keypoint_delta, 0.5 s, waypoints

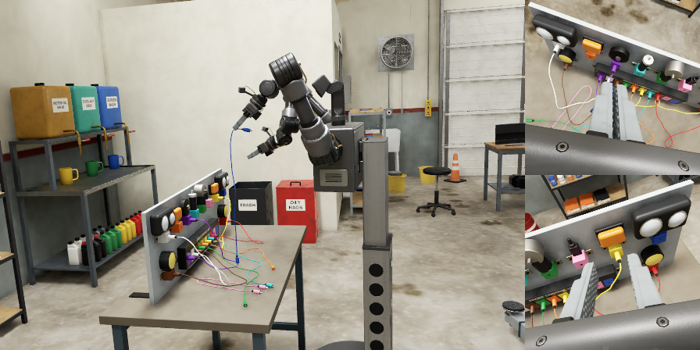R -75 311 2354, -83 48 29, 32 0 95, 33. L -118 130 1933, -70 71 5, 7 0 100, 3. Base. Camera 1584, -1 17 98, 100 5 0

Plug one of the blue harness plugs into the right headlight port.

R500500500 L500500500500500505500500496 B500500500
